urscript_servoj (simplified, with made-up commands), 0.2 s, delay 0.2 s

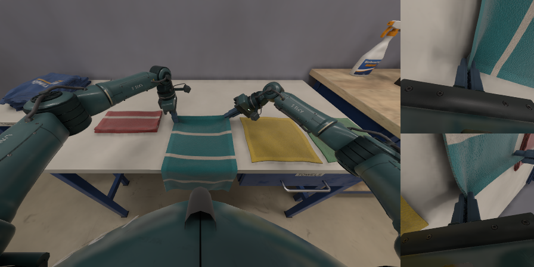R joints 63 35 -59 69 -82 63 -163, 610 -129 860, 22 68 -70, -15 73 66, 4. L joints 84 19 -88 56 -88 82 -50, 600 116 847, 0 -14 -99, -100 -6 0, 3. Torso joints 324. Base. Head 0 46. Camera 109 0 1253, 70 0 -72, 0 -100 0
right: servoj([1.0975, 0.6072, -1.0312, 1.2088, -1.4243, 1.1080, -2.8510])
right: rq_move(246)
left: servoj([1.4697, 0.3254, -1.5347, 0.9711, -1.5408, 1.4330, -0.8713])
left: rq_move(248)
set_torso([0.324])
set_base([0.000, 0.000, 0.0000])
set_head([0.0007, 0.7982])

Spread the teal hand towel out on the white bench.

right: servoj([1.0966, 0.6106, -1.0305, 1.2151, -1.4244, 1.1069, -2.8484])
right: rq_move(241)
left: servoj([1.4709, 0.3285, -1.5349, 0.9794, -1.5419, 1.4325, -0.8644])
left: rq_move(255)
set_base([0.112, 0.000, -0.0015])
set_head([-0.0009, 0.7985])
